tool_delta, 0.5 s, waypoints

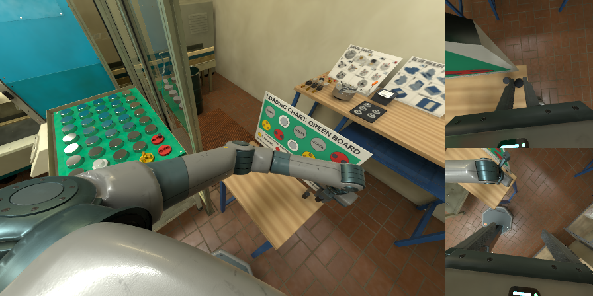R 441 278 23, 0 100 0, 91 0 -42, 128. L 434 667 273, 21 97 16, 60 0 -80, 23. Base. Head 25 50. Camera 762, 0 77 64, 100 0 0

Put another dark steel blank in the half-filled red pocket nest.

R500500500 L491481471500500500477 B500500500
